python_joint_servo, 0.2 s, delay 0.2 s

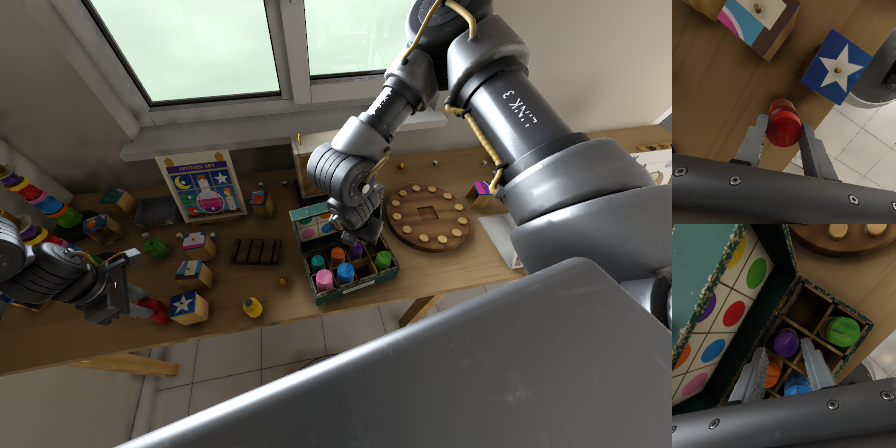R joints 105 11 -127 131 -70 -15 -110, 415 -192 127, 20 -20 -96, -71 -70 0, 39. L joints 93 54 -114 116 -63 -5 -109, 438 333 90, 2 -12 -99, -98 -19 0, 36. Torso joints 733. Base. Head -20 54. Camera 118 -25 659, 55 -20 -81, -34 -94 0
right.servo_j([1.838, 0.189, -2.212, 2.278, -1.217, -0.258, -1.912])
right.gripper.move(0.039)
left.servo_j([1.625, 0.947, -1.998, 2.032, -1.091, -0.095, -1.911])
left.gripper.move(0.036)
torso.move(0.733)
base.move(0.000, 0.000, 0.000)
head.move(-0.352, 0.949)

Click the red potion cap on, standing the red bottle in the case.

right.servo_j([1.839, 0.187, -2.211, 2.280, -1.217, -0.256, -1.909])
left.servo_j([1.650, 0.846, -2.046, 2.028, -1.168, -0.127, -1.807])
left.gripper.move(0.000)
head.move(-0.350, 0.949)
